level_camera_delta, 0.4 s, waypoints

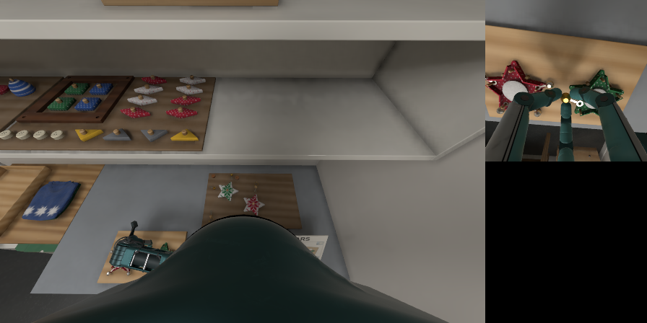R -454 844 80, 0 100 0, 91 0 -40, 16, tips 0 -17 152, 14 8 152, -14 8 151. Base. Camera 922, 0 83 56, 100 0 0

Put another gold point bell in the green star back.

R559507628500550500506t500497501i503502500m497502501 B500500500
